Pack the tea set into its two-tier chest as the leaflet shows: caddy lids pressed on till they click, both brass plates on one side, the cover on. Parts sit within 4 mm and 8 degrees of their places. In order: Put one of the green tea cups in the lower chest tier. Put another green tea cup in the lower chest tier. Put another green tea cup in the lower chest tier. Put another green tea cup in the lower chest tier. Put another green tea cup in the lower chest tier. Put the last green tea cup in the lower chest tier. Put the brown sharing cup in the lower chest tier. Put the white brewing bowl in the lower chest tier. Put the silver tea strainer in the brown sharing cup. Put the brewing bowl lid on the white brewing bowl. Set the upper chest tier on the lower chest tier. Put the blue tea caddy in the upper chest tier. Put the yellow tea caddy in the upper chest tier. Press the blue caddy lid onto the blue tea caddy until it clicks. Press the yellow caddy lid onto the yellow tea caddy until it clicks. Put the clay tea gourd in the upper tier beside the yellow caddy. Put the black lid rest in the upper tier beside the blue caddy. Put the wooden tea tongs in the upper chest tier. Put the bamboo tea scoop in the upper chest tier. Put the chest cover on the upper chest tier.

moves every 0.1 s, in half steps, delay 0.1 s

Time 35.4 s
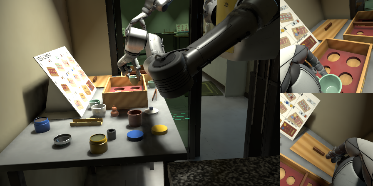C517 R496523617500600500400500498104t509490633i525612635m507613635r489613631e601432628 L490566515523594526577499436029t513482634i516421636m507452568r489454560e522537400

L499560507502496501500t500486498
L500534500t500486498
L501514498t500486498
Lt500486498
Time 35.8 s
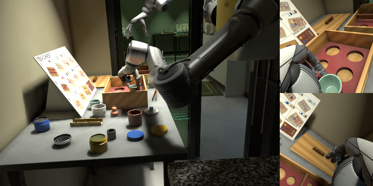C517 R497523617500600500400500498104t509490633i525612635m507613635r489613631e601432628 L489576517522594527579499438029t513482634i516421636m507452568r489454560e526545404

Lt500486498
L503500497t500486498
L503514497t500486498
L504530498t500486498
L504534498500498503500t500486498
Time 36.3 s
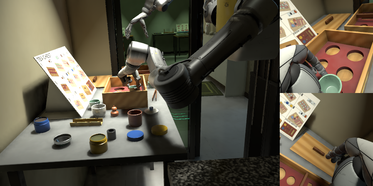C517 R497523617500600500400500498104t509490633i525612635m507613635r489613631e601432628 L489578517521594527579500438029t513482634i516421636m507452568r489454560e526546404

L503526497t500486498
L503512497500500500500t500486498
Lt500486498
Lt500486498
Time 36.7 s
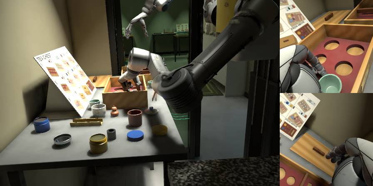C517 R497523617500600500400500498104t509490633i525612635m507613635r489613631e601432628 L490583517521594527579500439029t513482634i516421636m507452568r489454560e529550404

Lt500486498
Lt500490499i501510498
L501500498t500497500i500503500
Lt500501500i500499500
hold
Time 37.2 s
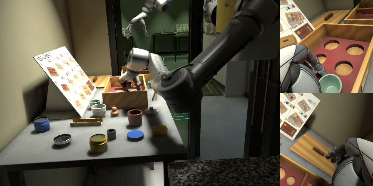C517 R497523617500600500400500498104t509490633i525612635m507613635r489613631e601432628 L490584517521594527579500439032t513484634i516420636m507452568r489454560e529550404

Lt500501500i500499500
Li500499500
L501496498t499503500i500497500
L503474500t499504500i500494500m500501504r500501503
L503448500t500501500i500497500m500501506r500502505
L508428509497498503500t500502500i500496500m500500506r500503507
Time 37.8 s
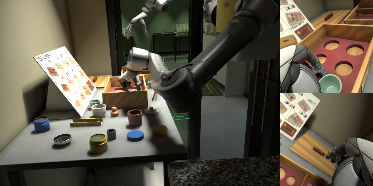C517 R496523617500600500400500498104t509490633i525612635m507613635r489613631e601432628 L490582517521594527579500439036t513486634i516417636m507452569r489454561e528549404

L514420523495496506500t499503500i500495500m500500507r500502507
L526434549491494511500t500503500m500500506r500501505e460470558
L539456574485490514500t500501500m500501505r500500504
L547476592480488517500t500499500
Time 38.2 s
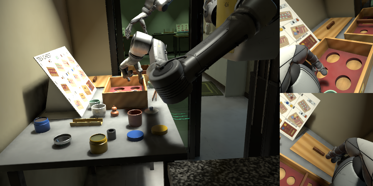C517 R497523617500600500400500498104t509490633i525612635m507613635r489613631e601432628 L493566524515596523581501442041t512489634i516410636m507453578r489457570e519542416

L552488601479486518500
L554494603476484519500
L554496603476484519500e490474658
L555498604476486519500e492448658
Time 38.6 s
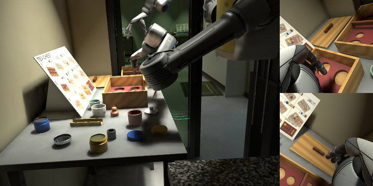C517 R496523617500600500400500498104t509490633i525612635m507613635r489613631e601432628 L503564545501600508587503451040t512488634i516410636m507453580r489457571e515539447

L554500603477486517500e494418654
L547510592478486516500e503410640
L539526574481488513500e515424617
L524536545489492506500e515450577
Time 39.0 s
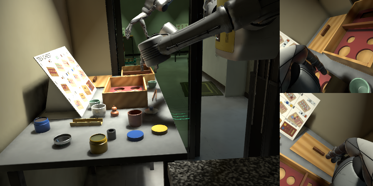C517 R497523617500600500400500498104t509490633i525612635m507613635r489613631e601432628 L512567565489599490591506459040t512488634i516410636m507453580r489457571e516522476

L511538520496498505500e508470539
L505524504e502486515
hold
L503500497501500498500
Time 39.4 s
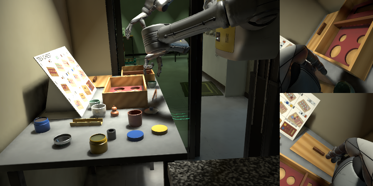C517 R497523617500600500400500498104t509490633i525612635m507613635r489613631e601432628 L514573569486598486592508461040t512488634i516410636m507453580r489457571e517518481

L501498498
L501500498
L501512498e499488504
L503528497e498478509
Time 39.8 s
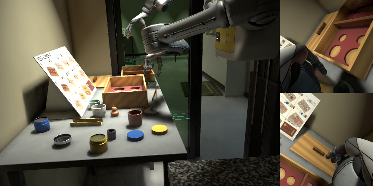C517 R497523617500600500400500498104t509490633i525612635m507613635r489613631e601432628 L515574569487598486592507461040t512488634i516410636m507453580r489457571e517518481

L503542497e499480510
L501548498t500501500e502486513
L501540498t500497500i500504500e503496508
L503524497t501494500i500507500
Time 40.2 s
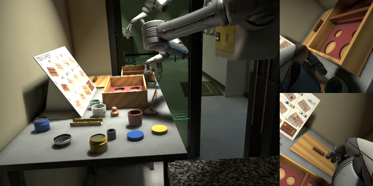C517 R497523617500600500400500498104t509490633i525612635m507613635r489613631e601432628 L514583569487598486592507461040t512488634i516410636m507453580r489457571e517515483

L504510498t501491500i500510500
Lt501491500i500505500
L501500498t501493500i500505500
Lt499502500i500505499
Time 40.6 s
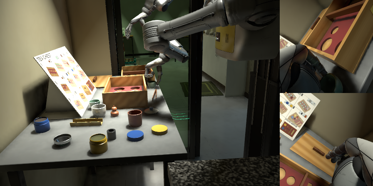C517 R497523617500600500400500498104t509490633i525612635m507613635r489613631e601432628 L515585569487598486592507461030t513481634i516418636m507453580r489457571e518515483

Lt499498499i501511498m500500498r500499498
Lt500492498i502515497m500500496r500500497
L503494497t500488498i501512498r500500497
L503478497t501485498i501512498m500500497r500500497
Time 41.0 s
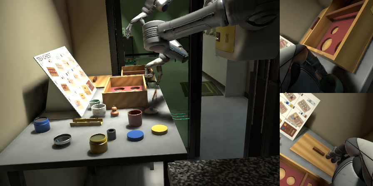C517 R496523617500600500400500498104t509490633i525612635m507613635r489613631e601432628 L514585569487598487592507461029t513483634i517422635m507453578r489456570e517516483

L501456498t501485498m500500497r500500497
L500428497t501485498m500500497r500500497e487446502
L494408492t501486498m500500497r500500497e480394501
L485404484500502500500t501486498m500500497r500499497e478374492
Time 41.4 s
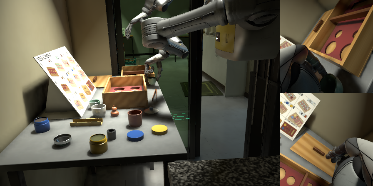C517 R496523617500600500400500498104t509490633i525612635m507613635r489613631e601432628 L514577569487598487592507461028t513482634i516422635m507453574r489456566e516510483

L473414476500506500500t501486498m500500497r500499497e482380479
L455442461498508499500t501487498m500500497r500499497e477416456
L440470447498510499500t501487498m500499497r500499498e471462433
L426496438500512500500t501487498e467504416
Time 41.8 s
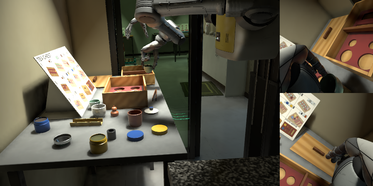C517 R497523617500600500400500498104t509490633i525612635m507613635r489613631e600432628 L508561564486598487590507458028t513482634i516421635m507453570r489455562e511487478

L420510433500512500500t501487498m500499499r500498499
L417518431500512500500t501487498m500499499
L419520432500514500500t501487498
L419518432500514500500t501487498e484506415
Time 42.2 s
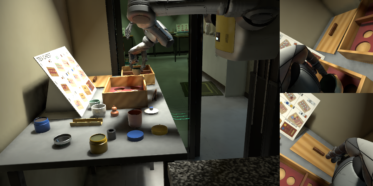C517 R496523617500600500400500498104t509490633i525612635m507613635r489613631e601432628 L491562551485598488586507450029t513482634i516421635m507452568r489453560e505488459

L419520432500514500500t501487498e490508423
L428532437503512500500t501487498e493514432
L440542447503510500500t501487498e496526449
L462548467500506500500t501487498
